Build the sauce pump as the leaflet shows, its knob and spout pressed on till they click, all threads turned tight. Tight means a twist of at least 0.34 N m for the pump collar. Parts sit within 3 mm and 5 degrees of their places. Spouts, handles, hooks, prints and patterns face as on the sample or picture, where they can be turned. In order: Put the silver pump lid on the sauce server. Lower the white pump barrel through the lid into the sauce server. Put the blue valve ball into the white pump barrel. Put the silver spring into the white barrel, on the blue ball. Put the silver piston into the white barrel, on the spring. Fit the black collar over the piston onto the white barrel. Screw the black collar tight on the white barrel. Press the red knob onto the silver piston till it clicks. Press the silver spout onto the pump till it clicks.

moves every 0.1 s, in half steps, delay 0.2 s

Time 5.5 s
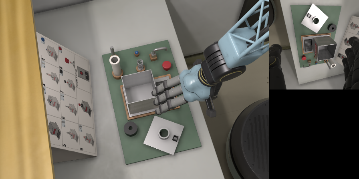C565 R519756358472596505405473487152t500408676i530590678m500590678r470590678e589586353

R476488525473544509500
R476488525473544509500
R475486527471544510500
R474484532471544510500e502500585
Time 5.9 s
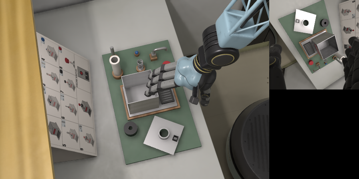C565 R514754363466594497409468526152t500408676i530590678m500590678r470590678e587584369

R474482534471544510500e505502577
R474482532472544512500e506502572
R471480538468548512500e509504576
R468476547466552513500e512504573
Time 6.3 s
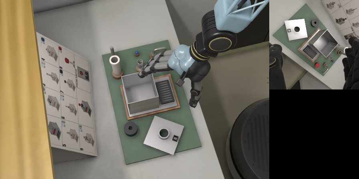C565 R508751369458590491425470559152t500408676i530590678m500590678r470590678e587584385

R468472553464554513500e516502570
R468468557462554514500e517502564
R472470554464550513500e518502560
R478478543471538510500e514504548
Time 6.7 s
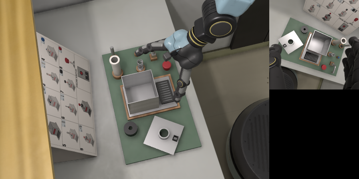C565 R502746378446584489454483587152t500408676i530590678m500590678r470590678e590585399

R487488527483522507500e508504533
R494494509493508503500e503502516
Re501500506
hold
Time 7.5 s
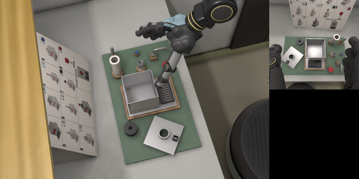C565 R497741387437577488482500598152t500408676i530590678m500590678r470590678e593585409

Ri500523487r500523487
Ri500519488r500519488
Ri500516489r500516489
Ri500511492r500510492
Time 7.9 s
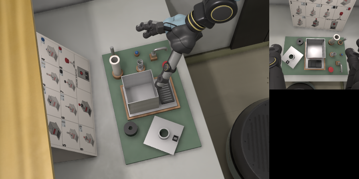C565 R497741387437577488482500598152t500407676i530609669m500590678r470609669e593585409

Rr500507495
Ri500505496r500505496
R500496500t500503500m500497500r500504497
R502490498500502500500t500506500m500494500
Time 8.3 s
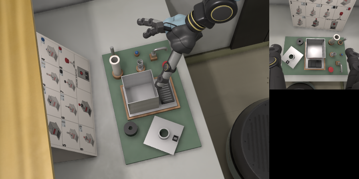C565 R497741387437577488482500598152t500407676i530622659m500590678r470622659e593585409

R504492489t500509500m500491500
R507512472500504502500t500510500i500501499m500490500
R508538456501510506500t500510500m500490500e457518455
R511564443502518508500t500509499m500489499e430538455
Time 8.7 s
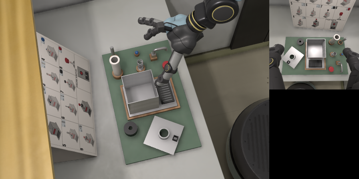C565 R497740386437577489483500598144t500415676i530624657m500582679r470625657e594584408

R515578440502524510500t500507499m500489499e413556452
R515586440502526512500t500506499m500490499e401570440
R515590440504528511500t500506500m500490500e396584427
R514592438504528511500t500507500m500489500e396594418
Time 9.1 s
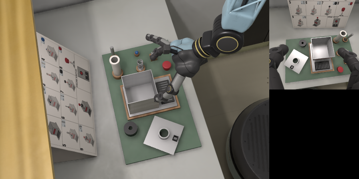C565 R499752375432573497495499600120t500425676i530625657m500569678r470625657e581591400

R514594438506528511500t500508500m500488501e402604413
R513594442506528511500t500509500m500488500e411614407
R514596444506528511500t500509500m500489500
R512596445506528511500t500509500m500495500
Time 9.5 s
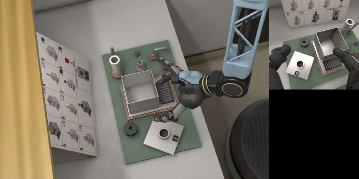C565 R502771363427567513515496599101t500432676i530625657m500556678r470625657e561609384

R510596449506528511500t500509500m500496500
R509596453506526511500t500509500
R508600460506524509500t500510500
R508596470505520507500t500501500i500499501m500494500r500499501
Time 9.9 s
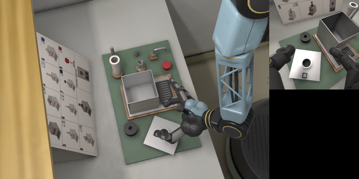C565 R504791353427561530534494594083t500442676i530625657m500548678r470625657e546634366

R505574483505512505500t500512499i500495504m500478496r500495505
R503546493502504502500t500501500i500500501m500501500r500501500
R500522500t500503500m500502501r500501499
Rm500512502
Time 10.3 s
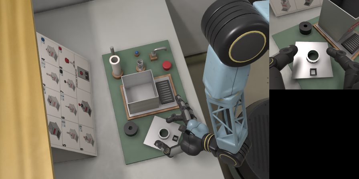C565 R505808348428556541545492589063t500450676i530622659m500536677r470623659e540658353

Ri500501499
Rr500503497
R500500500t500502500m500497500r500503497
R500506500t500506500m500493500
R500516502t500509500m500489500
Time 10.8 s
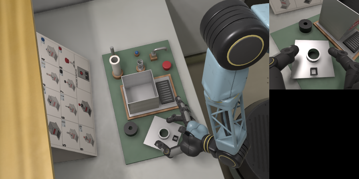C565 R505810348429557541545493589072t500450676i530624657m500546678r470622660e540661353

R499526504t500511500m500488500
R499532504t500512500m500488500
R500528502t500512500m500488500
R500520500t500512500m500494500
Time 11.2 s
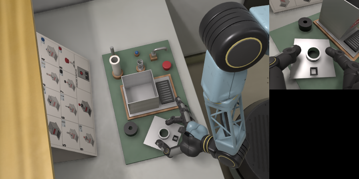C565 R505813348429557541545493589056t500457676i530625657m500537678r470621660e539663353

Rt500505500m500495500
R502504500t500501499m500497499
Rt500509497i500496503m500482494r500502499
Rt500518494i500493506m500470488r500498502
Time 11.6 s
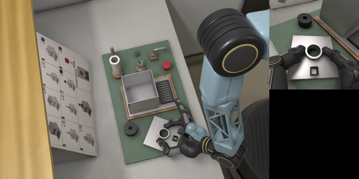C565 R505817348428556541545493589037t500468676i530625657m500529679r470621660e538667352

R500498500t500524492i500492506m500463484r500494505
R500484500i500492506r500492506
R500462502500496500500i500492506r500492506
R501432504500486500500i500492505r500493505
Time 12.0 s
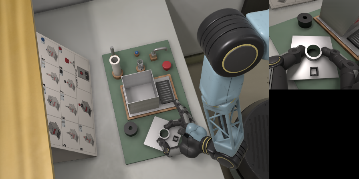C565 R505817348428557541545493589034t500469675i530619661m500526678r470620662e538667352

R500410508500474500500i500492505r500492505
R498402513500466500500i500492505r500492505
R496402519500462500500i500492504r500493504
R491404528500460500500i500493504r500494504
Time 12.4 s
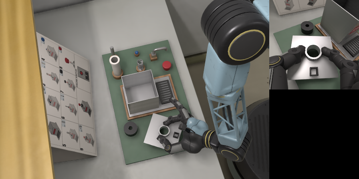C565 R505805348425557534536493593034t500469675i530609668m500526678r470610669e541655355

R483410540500460502500i500493504r500495503
R474430556498460502500
R465452570498464500500i500495503r500499500
R457464584500470500500i500495502r500499500
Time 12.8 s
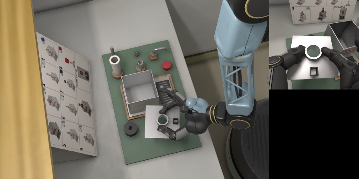C565 R503786353419557512509492599034t500469675i530601673m500526678r470602673e547633367

R451470593500478500500e524464593
R448476600500488500500i500498501r500497501e522476583
R446488598e516490572
R451510585r500496501e504512560
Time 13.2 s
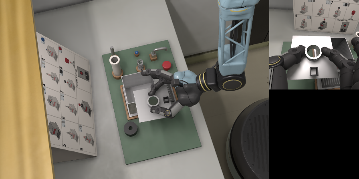C565 R495777369418557494488492599034t500469675i530595676m500526678r470600674e552623386

R464530566r500497501e489534547
R483540536e481542528
R494534513e484534511
R500520500e490522502
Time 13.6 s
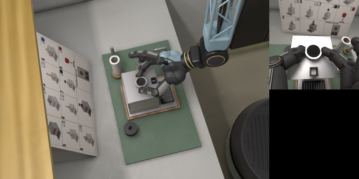C565 R485779386418557493486493599034t500469675i530595676m500526678r470596676e553624399

Re496508499
R500498500
hold
R500500500
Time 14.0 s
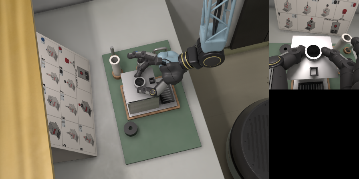C565 R484784388418557493486493599034t500469675i530595676m500526678r470595676e551629401

R498504502
R498508502498498498500
R498512502
R500514502
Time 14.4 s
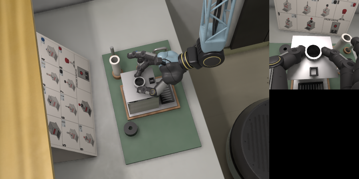C565 R484784388418557493486493599034t500469675i530595676m500526678r470595676e550630401

R500514500
R500510498
R500504500
R502500500
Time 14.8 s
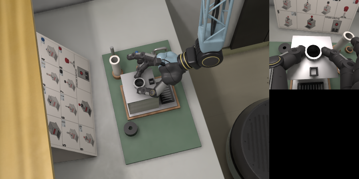C565 R484787388418557492485494599034t500469675i530595676m500526678r470595676e549632403

hold
hold
R500500500t500517495m500474491
R500500500500500502500t500505499m500492498
Rt500499500m500500501
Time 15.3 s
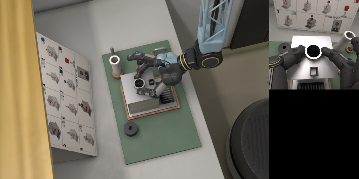C565 R484788388418557492485494599034t500469675i530595676m500526678r470595676e549633402

Rm500501500
Rt500499500
Rm500500499
R500496500t500497499m500502499
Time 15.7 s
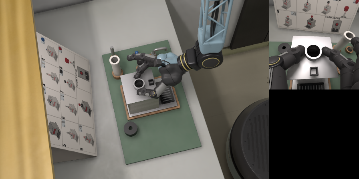C565 R484788388418557492485493599039t500466676i530595676m500528678r470595676e549634402

R500492500t500493499i500511494m500509499r500511494
R502484500t500489500i500517491m500514500r500517491
R500476502t500488500i500517491m500514500r500517490
R489464516t500489500i500516490m500511500r500515490e519468504
R474456534498498502500t500494500i500514489m500506500r500513490e524464518
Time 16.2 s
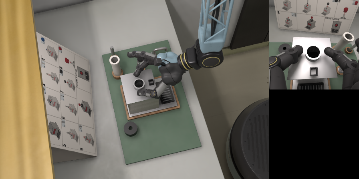C565 R484786388418557492485493599055t500459675i530606670m500538678r470607670e549632402

R452464558496496503500i500511491e523478542
R438480577495494505500r500507495e517502564
R430496589495494505500i500504497r500504497
R432508589495494505500r500502498
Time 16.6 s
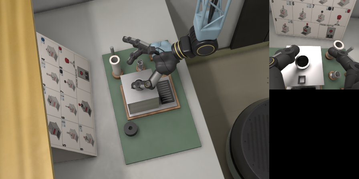C565 R477778396417555490484495599070t500452675i530622659m500545678r470621660e554626406

R440522577497496505500r500501499
R449536565497496505500
R469540539
R487536517
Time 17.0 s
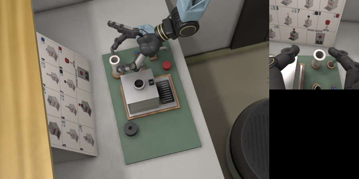C565 R464781413416552485480497598071t500452675i530625657m500546678r470624657e555632421

R498520502
hold
R500500500
hold
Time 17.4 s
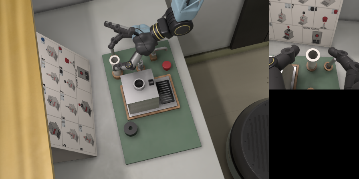C565 R461787417416551484479497598071t500452676i530625657m500546678r470625657e554641426

Rt500502500m500498500
R500506500t500505500m500495500
R500514500t500509500m500492500
R502524500t500511500m500489500
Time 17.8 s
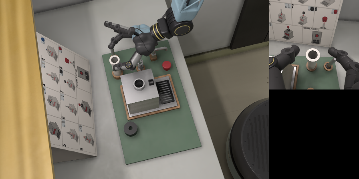C565 R461787417416551484480497598069t500452676i530625657m500545678r470625657e553641426

R502528500t500512500m500488500
R500526500t500512500m500488500
R500518500t500512500m500489500
R500510500t500504499i500499501m500494499r500498502
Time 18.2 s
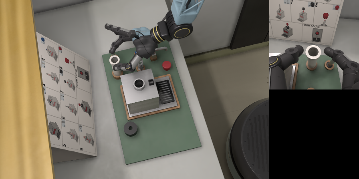C565 R461792417416551484480497598046t500463676i530625657m500533678r470625657e552644426

Rt500510497i500496503m500484495r500493506e497502493
Rt500516495i500492506m500474490
Rt500518494i500492507m500473489r500492506
R500498500t500519494i500492506m500473490r500492506
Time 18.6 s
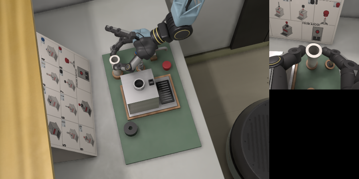C565 R461793417416551484480497598034t500469675i530622659m500527677r470621660e551647426

R500484500i500492506r500492506
R500466500i500492506r500492505
R502440498500502500500i500497502r500492505
R507420495500504500500r500492505
